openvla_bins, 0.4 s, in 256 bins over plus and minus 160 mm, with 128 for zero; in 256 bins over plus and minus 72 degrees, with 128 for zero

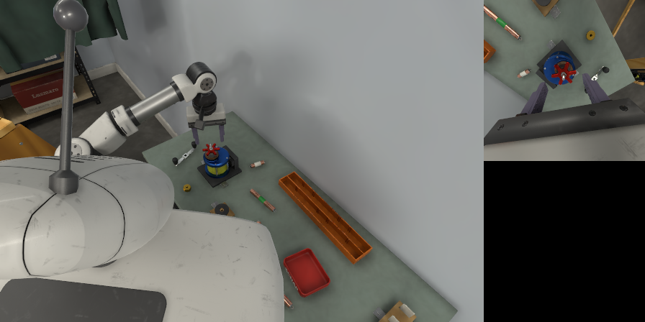R -104 -72 948, 1 66 75, -99 12 -8, 68. Camera 826, -1 -67 -74

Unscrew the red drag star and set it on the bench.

129 147 148 128 130 130 158
